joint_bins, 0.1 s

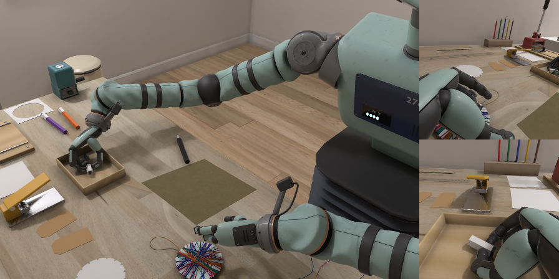R joints 37 55 14 63 106 -73 25, 636 -487 3, 19 66 -73, 96 -28 0, 1, tips 18 29 91, 15 48 92, 5 38 53. L joints 93 41 -84 99 30 -23 130, 558 -122 55, -19 -80 -57, -96 27 -7, 35, tips 12 -7 105, 13 -72 105, 6 -37 62. Torso joints 101. Camera 900 239 603, -55 -60 -57, -74 67 1

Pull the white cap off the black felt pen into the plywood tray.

128 128 128 128 128 128 128 0 128 126 129 127 130 130 128 128 128 128 135 126 126 128 138 123 111 128 128 128 128 128 128 128 128 128 128
